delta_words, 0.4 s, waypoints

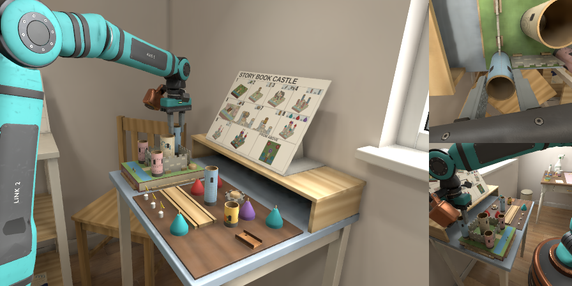R -134 271 1053, 1 100 -1, -73 0 -69, 35. Camera 415, 1 29 96, 100 -4 0

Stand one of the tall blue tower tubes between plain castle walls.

R down 13 close 2
